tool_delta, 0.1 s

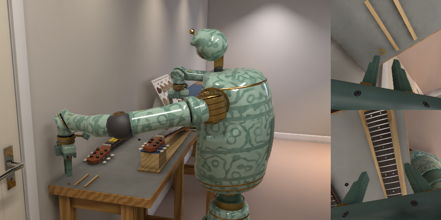R 76 444 1963, 0 100 0, 96 0 -27, 70. L -380 550 1319, 0 100 0, 46 0 -89, 25. Base. Camera 606, 0 22 98, 100 -1 0

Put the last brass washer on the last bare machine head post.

R500500500 L501500518500500501500 B500500500
